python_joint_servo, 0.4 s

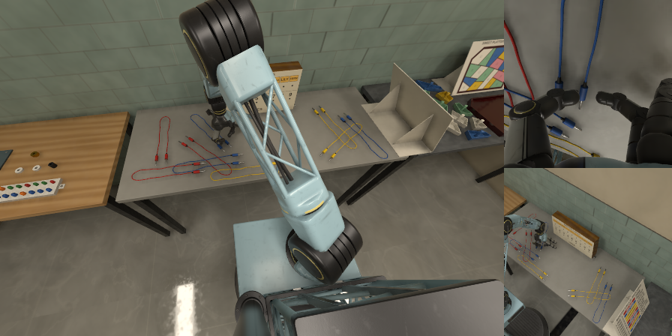R joints -34 42 -17 100 14 44 59, 681 237 24, -6 -5 -100, 66 -75 0, 26, tips 0 -26 158, 30 123 159, 0 23 160, -30 123 159. Torso joints 494. Base. Camera 8 194 781, 52 -8 -85, -14 -99 0
arm.servo_j([-0.586, 0.737, -0.288, 1.747, 0.243, 0.764, 1.023])
arm.gripper.move(0.026)
arm.move_thumb(0.000, -0.026, 0.158)
arm.move_index(0.030, 0.123, 0.159)
arm.move_middle(0.000, 0.023, 0.160)
arm.move_ring(-0.030, 0.123, 0.159)
torso.move(0.494)
base.move(0.000, 0.000, 0.000)

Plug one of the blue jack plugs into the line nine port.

arm.servo_j([-0.580, 0.751, -0.282, 1.748, 0.244, 0.747, 1.012])
arm.move_index(0.030, 0.125, 0.156)
arm.move_middle(0.000, 0.024, 0.160)
arm.move_ring(-0.030, 0.125, 0.157)
